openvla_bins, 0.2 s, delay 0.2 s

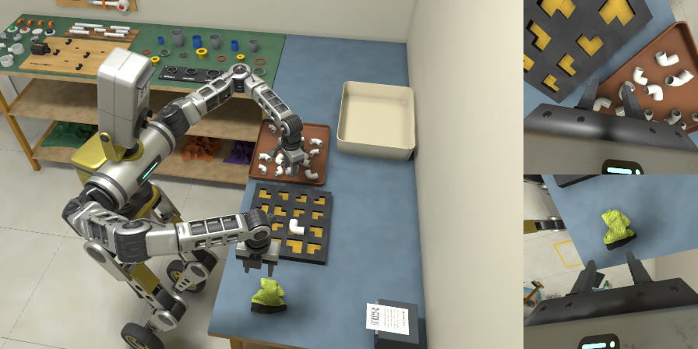R -8 264 1271, 2 68 73, 98 13 -15, 55. L 104 -19 1669, 2 69 73, -43 -65 63, 42. Base. Camera 1292, -2 -68 -73

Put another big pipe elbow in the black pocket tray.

128 128 128 128 128 128 127 128 128 140 127 134 134 96 128 128 128
